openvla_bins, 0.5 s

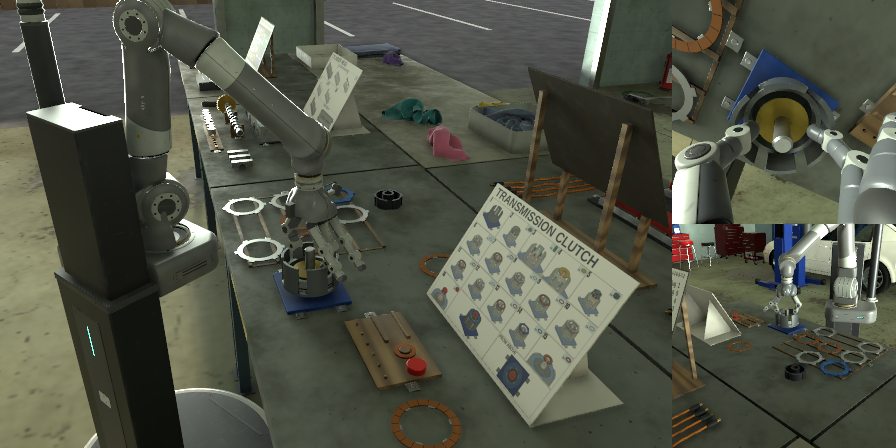R -57 75 1316, 1 90 43, 73 29 -62, 64, tips 0 -45 176, 30 125 157, 0 42 178, -30 124 158. Base. Camera 1601, 0 -89 -45

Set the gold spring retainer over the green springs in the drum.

129 110 120 128 128 128 164 128 115 129 128 128 128 128 146 128 128 129 127 128 128 128
